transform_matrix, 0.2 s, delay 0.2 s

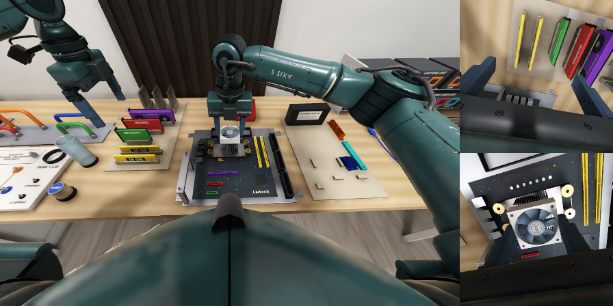R 458 -1 109, 0 0 -100, 1 -100 0, 59. L 460 318 192, 0 0 -100, 100 3 0, 110. Base. Head 0 50. Camera 106 0 427, 64 0 -77, 0 -100 0
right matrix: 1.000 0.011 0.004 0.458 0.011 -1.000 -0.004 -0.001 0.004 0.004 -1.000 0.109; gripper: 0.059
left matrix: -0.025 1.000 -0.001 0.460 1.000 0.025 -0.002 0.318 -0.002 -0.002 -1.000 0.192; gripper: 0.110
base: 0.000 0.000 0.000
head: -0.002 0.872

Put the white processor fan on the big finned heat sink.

right matrix: 1.000 0.027 0.006 0.458 0.027 -1.000 0.000 0.002 0.006 0.000 -1.000 0.104; gripper: 0.049
left matrix: -0.025 1.000 -0.002 0.460 1.000 0.025 -0.002 0.317 -0.002 -0.002 -1.000 0.191
